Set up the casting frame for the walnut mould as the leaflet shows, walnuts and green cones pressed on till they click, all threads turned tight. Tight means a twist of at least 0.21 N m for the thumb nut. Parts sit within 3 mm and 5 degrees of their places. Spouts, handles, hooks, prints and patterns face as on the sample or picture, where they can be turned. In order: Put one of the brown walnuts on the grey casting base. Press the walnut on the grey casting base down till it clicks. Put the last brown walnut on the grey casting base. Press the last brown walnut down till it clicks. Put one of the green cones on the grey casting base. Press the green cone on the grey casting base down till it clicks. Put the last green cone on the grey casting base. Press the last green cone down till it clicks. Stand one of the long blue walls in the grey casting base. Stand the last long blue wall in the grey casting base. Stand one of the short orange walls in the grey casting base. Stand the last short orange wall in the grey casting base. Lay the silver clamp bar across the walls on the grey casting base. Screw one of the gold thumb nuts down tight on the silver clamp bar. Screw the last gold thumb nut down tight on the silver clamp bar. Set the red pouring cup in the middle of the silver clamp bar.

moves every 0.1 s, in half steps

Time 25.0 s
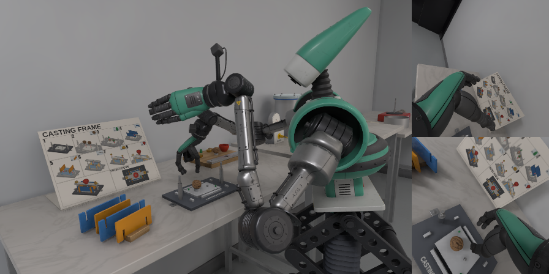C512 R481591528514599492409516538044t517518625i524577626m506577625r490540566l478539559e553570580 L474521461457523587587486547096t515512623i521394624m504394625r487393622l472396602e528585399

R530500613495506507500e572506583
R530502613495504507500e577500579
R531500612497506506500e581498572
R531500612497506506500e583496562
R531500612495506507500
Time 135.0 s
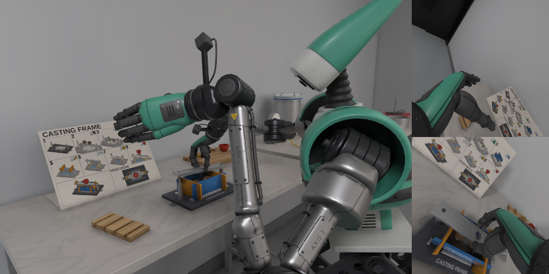C512 R491587519499600500433499574033t515523624i524570625m507570624r490543556l478542550e569563556 L465521409456523587587486548096t515512623i521394624m504394625r487393622l472396602e521585348

R500494500504500496500
R501492499506500495500
R501490499506500495500
R499488499506500495500e485488495
R499488499505500493500e485482498
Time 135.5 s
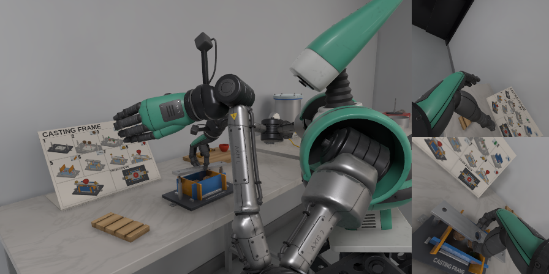C512 R491585519504600505433499574032t515523624i524570625m507570624r490543556l478542550e566562555 L465521409456523587586486548096t515512623i521394624m504394625r487393622l472396602e521585348

R499488499505500493500e486480499
R501492499504500496500e492484500
R500496500e496484501
R501502499501500499500e500486503
R500508500e501488504
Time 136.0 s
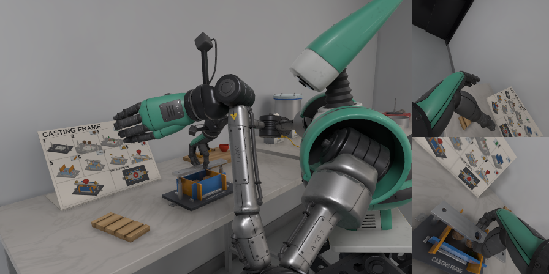C512 R491585519507599507433499574032t515523624i524570625m507570624r490543556l478542550e564558555 L465521409456523587587486548096t515512623i521394624m504394625r487393622l472396602e520585348

R500508500e503492503
R500512500e503498503
R501510499
R501510499
R500508500
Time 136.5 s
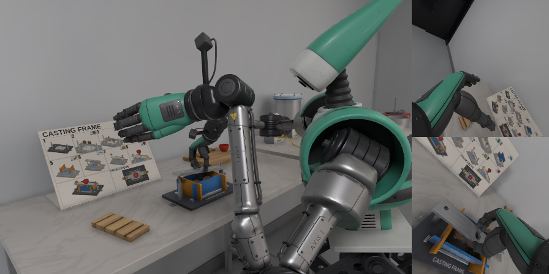C512 R491588519507599507433499574031t515523624i524570625m506568623r490543556l478542550e565557555 L465521409456523587587486548096t515512623i521394624m504394625r487393622l472396602e520585348

R500510500
R500514500
R500518500m499492499
R500498500
hold
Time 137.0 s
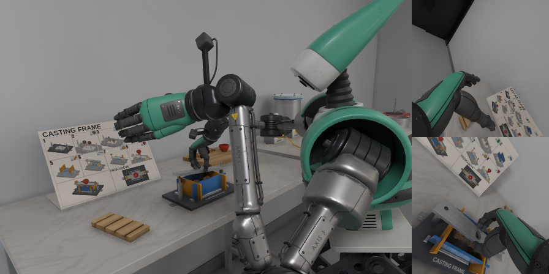C512 R491588519507599508433499574031t514523624i524571625m506568624r490543556l478542550e565557555 L465521409456523587587486548096t515512623i521394624m504394625r487393622l472396602e520585348

hold
R500500500
hold
hold
hold
R499496499503500497500e493490498
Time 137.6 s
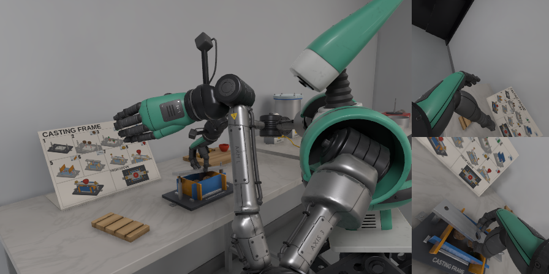C512 R491588519507599508433499574031t514523624i524571625m506568625r490543556l478542550e565557555 L465521409456523587587486548096t515512623i521394624m504394625r487393622l472396602e520585348

R499492499504500496500e489482497
R499488499506502495500e486480496
R500486500505502493500e487478498
R500486500505500493500e489480497
R500486500506500495500e489480497
